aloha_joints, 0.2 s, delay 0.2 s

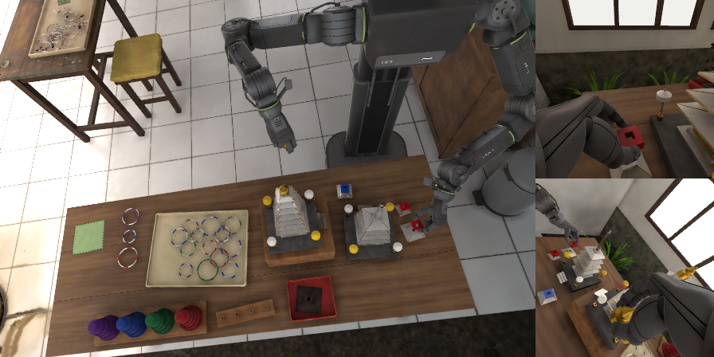R joints 126 107 -110 129 94 -71 -3, 372 -373 1172, 0 0 -100, 89 45 0, 18, tips 12 24 104, 19 54 105, 6 55 105, -9 36 47, -18 35 43. L joints 38 32 -73 91 4 -38 111, 544 34 882, 17 -62 -77, -97 -26 0, 14, tips 13 -20 104, 13 -58 105, 5 -36 57, -8 -34 51, -18 -34 46. Torso joints 844. Base. Camera 892 -304 2073, -41 -13 -90, -1 99 -14
[0.661, 0.561, -1.278, 1.583, 0.062, -0.658, 1.939, 0.17, 0.013, -0.020, 0.104, 0.013, -0.058, 0.105, 0.005, -0.036, 0.057, -0.008, -0.034, 0.051, -0.018, -0.034, 0.046, 2.203, 1.868, -1.916, 2.247, 1.633, -1.242, -0.050, 0.22, 0.012, 0.024, 0.104, 0.019, 0.054, 0.105, 0.006, 0.055, 0.105, -0.009, 0.036, 0.047, -0.018, 0.035, 0.043, 0.844, 0.000, 0.000, 0.000]

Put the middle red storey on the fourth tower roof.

[0.900, 0.648, -1.295, 1.858, 0.383, -0.864, 1.798, 0.01, 0.014, -0.033, 0.101, 0.015, -0.043, 0.102, 0.005, -0.036, 0.054, -0.008, -0.034, 0.049, -0.018, -0.034, 0.044, 2.203, 1.869, -1.915, 2.246, 1.634, -1.243, -0.051, 0.04, 0.013, 0.036, 0.101, 0.018, 0.048, 0.103, 0.006, 0.049, 0.102, -0.009, 0.036, 0.046, -0.018, 0.034, 0.043, 0.844, 0.000, 0.000, 0.000]
